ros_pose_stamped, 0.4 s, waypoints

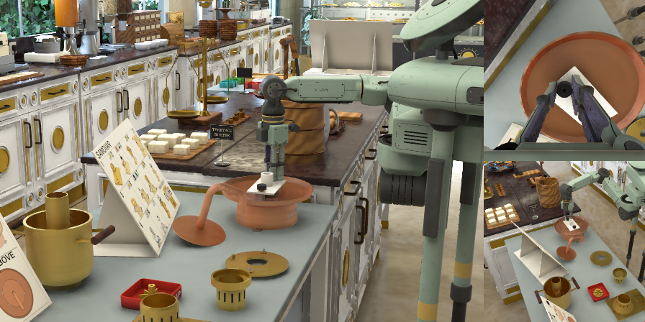R 654 -112 120, 0 -1 -100, -88 47 0, 25. Base. Camera -338 1616 668, 52 -82 -25, -84 -54 0
pose: {position: {x: 0.6540, y: -0.1123, z: 0.1205}, orientation: {x: 0.513, y: -0.859, z: 0.002, w: 0.003}}
gripper: {position: 0.0246}
base: {forward: 0.0000, left: 0.0000, turn_left: 0.000}

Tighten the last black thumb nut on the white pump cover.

pose: {position: {x: 0.6549, y: -0.1119, z: 0.1205}, orientation: {x: 0.509, y: -0.861, z: 0.002, w: -0.002}}
gripper: {position: 0.0396}
base: {forward: 0.0000, left: 0.0001, turn_left: 0.000}
